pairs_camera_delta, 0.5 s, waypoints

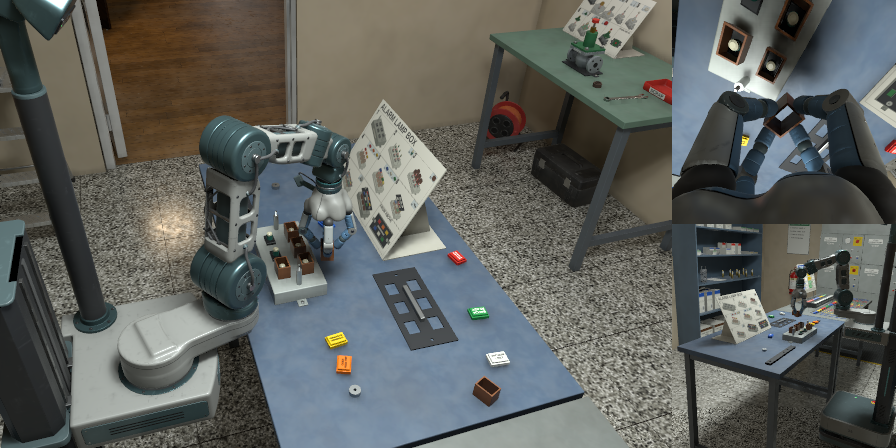R -21 45 1441, -3 80 60, 100 0 5, 28, tips 0 -24 157, 29 0 158, 0 23 157, -30 0 158. Base. Camera 1045, 3 -80 -60

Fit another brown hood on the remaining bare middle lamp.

position x=-101 y=-30 z=+58 rotation rx=+0.6 ry=-13.0 rz=-9.5 grip=-15 thumb thumb_x=+0 thumb_y=+4 thumb_z=-2 index index_x=-10 index_y=+0 index_z=-3 middle middle_x=+0 middle_y=-7 middle_z=-3 ring ring_x=+10 ring_y=+0 ring_z=-3 | base forward=+0 left=+0 turn_left=+0.0
